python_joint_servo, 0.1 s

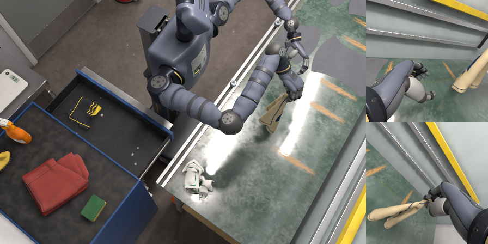R joints 104 7 -76 94 60 -110 72, 528 26 397, 9 -21 -97, 100 0 9, 0, tips 14 53 119, 23 53 124, 4 59 125, -12 51 122, -28 53 109. L joints 35 85 -52 110 132 -22 1, 498 286 202, 5 -77 -64, -100 1 -9, 46, tips 15 -16 125, 21 -77 126, 4 -78 125, -13 -78 122, -27 -80 110. Torso joints 712. Base. Camera 485 -710 1581, -21 32 -92, 86 52 -2
right.servo_j([1.818, 0.128, -1.324, 1.637, 1.050, -1.919, 1.263])
right.gripper.move(0.000)
right.move_thumb(0.014, 0.053, 0.119)
right.move_index(0.023, 0.053, 0.124)
right.move_middle(0.004, 0.059, 0.125)
right.move_ring(-0.012, 0.051, 0.122)
right.move_little(-0.028, 0.053, 0.109)
left.servo_j([0.616, 1.490, -0.909, 1.924, 2.302, -0.388, 0.014])
left.gripper.move(0.046)
left.move_thumb(0.015, -0.016, 0.125)
left.move_index(0.021, -0.077, 0.126)
left.move_middle(0.004, -0.078, 0.125)
left.move_ring(-0.013, -0.078, 0.122)
left.move_little(-0.027, -0.080, 0.110)
torso.move(0.712)
base.move(0.000, 0.000, 0.000)

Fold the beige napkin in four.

right.move_thumb(0.021, 0.077, 0.101)
right.move_index(0.019, 0.034, 0.114)
right.move_middle(0.005, 0.045, 0.119)
right.move_little(-0.028, 0.054, 0.109)
left.move_thumb(0.015, -0.017, 0.125)
left.move_middle(0.004, -0.077, 0.125)
left.move_little(-0.027, -0.079, 0.110)
